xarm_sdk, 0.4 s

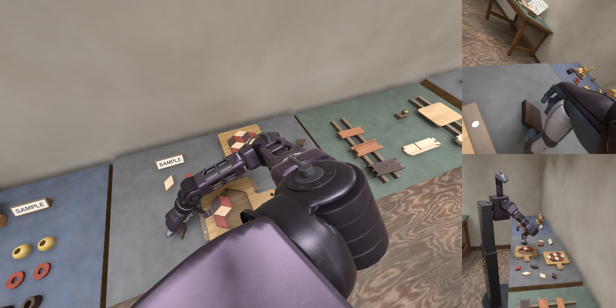R 299 25 45, -1 0 -100, -4 100 0, 35, tips 13 7 93, 13 72 94, 5 37 62, -8 34 55, -18 32 50. Base. Head -40 57. Camera 104 -46 703, 41 -35 -84, -64 -77 0
arm.set_servo_cartesian([299.5, 25.4, 45.3, 179.9, -0.4, -177.7])
arm.set_gripper_position(365)
arm.move_thumb(12.7, 7.1, 93.0)
arm.move_index(12.7, 71.9, 94.0)
arm.move_middle(5.2, 36.8, 62.0)
arm.move_ring(-8.0, 33.5, 55.0)
arm.move_little(-17.9, 32.4, 49.9)
base.move(0.0, 0.0, 0.0)
head.move(-40.0, 57.4)

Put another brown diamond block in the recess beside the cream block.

arm.set_servo_cartesian([302.0, 38.5, 35.2, 179.7, 0.1, -175.4])
arm.set_gripper_position(364)
arm.move_thumb(12.7, 6.7, 93.0)
arm.move_index(12.7, 72.0, 94.1)
arm.move_middle(5.2, 36.8, 62.1)
arm.move_little(-17.3, 32.5, 49.2)
base.move(0.1, 0.1, 0.0)
head.move(-39.9, 57.4)
